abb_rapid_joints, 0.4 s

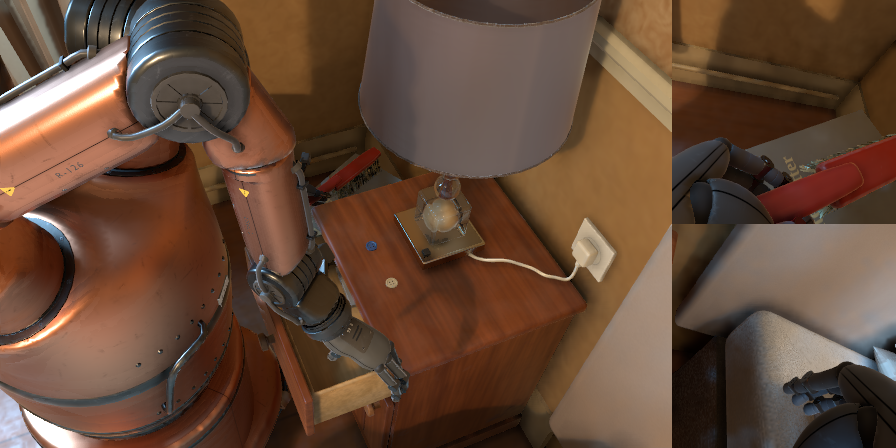R joints -42 67 -19 120 37 -32 -4, 428 27 731, 0 0 -100, 100 0 0, 81, tips 13 -10 103, 18 89 104, 3 90 105, -11 90 102. L joints 100 107 23 66 -9 -51 74, 126 557 404, 66 55 -52, 75 -38 54, 5, tips 14 -28 102, 17 -52 105, 4 -41 103, -10 -44 102. Torso joints 69. Camera 552 -374 1550, -25 58 -77, 92 40 0
T_ROB_R: MoveAbsJ [-42.2,67.4,-18.8,119.7,36.7,-32.3,-4.5], vmax, fine, tool0;
T_ROB_R: g_MoveTo 80.6;
T_ROB_R: Set_thumb [12.5,-10.3,103.3];
T_ROB_R: Set_index [17.8,89.0,104.3];
T_ROB_R: Set_middle [3.3,89.6,105.3];
T_ROB_R: Set_ring [-10.6,89.9,102.2];
T_ROB_L: MoveAbsJ [99.5,107.2,23.5,65.9,-9.4,-51.0,74.1], vmax, fine, tool0;
T_ROB_L: g_MoveTo 5.4;
T_ROB_L: Set_thumb [13.7,-28.3,102.5];
T_ROB_L: Set_index [17.4,-52.0,105.2];
T_ROB_L: Set_middle [3.7,-40.7,103.1];
T_ROB_L: Set_ring [-10.2,-43.6,102.3];
Set_torso [68.6];

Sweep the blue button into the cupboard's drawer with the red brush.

T_ROB_L: MoveAbsJ [106.6,88.6,17.7,94.4,-22.6,-58.0,72.4], vmax, fine, tool0;
T_ROB_L: g_MoveTo 0.0;
T_ROB_L: Set_thumb [13.7,-41.3,98.5];
T_ROB_L: Set_index [16.4,-36.0,99.3];
T_ROB_L: Set_middle [3.7,-38.0,102.2];
T_ROB_L: Set_ring [-10.2,-41.6,102.3];
